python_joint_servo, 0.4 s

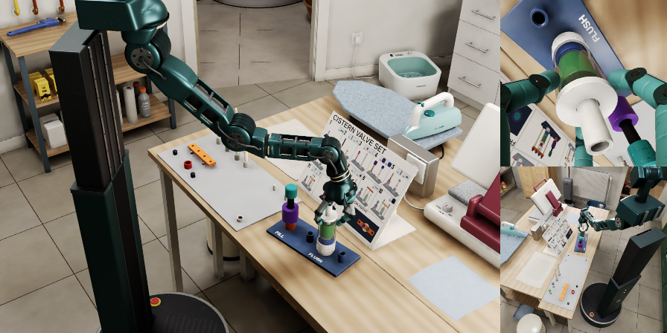R joints 1 40 50 -6 -64 -167, 599 -14 154, -23 6 -97, -94 23 24, 55, tips 0 -35 153, 31 18 153, -31 18 153. Torso joints 836. Base. Camera 620 -1556 1431, -14 80 -58, 99 16 -1
arm.servo_j([0.022, 0.692, 0.878, -0.102, -1.125, -2.906])
arm.gripper.move(0.055)
arm.move_thumb(0.000, -0.035, 0.153)
arm.move_index(0.031, 0.018, 0.153)
arm.move_middle(-0.031, 0.018, 0.153)
torso.move(0.836)
base.move(0.000, 0.000, 0.000)

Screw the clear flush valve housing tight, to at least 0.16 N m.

arm.servo_j([0.010, 0.717, 0.824, -0.373, -1.279, -2.160])
arm.gripper.move(0.037)
arm.move_thumb(0.000, -0.022, 0.149)
arm.move_index(0.014, 0.008, 0.147)
arm.move_middle(-0.015, 0.009, 0.147)
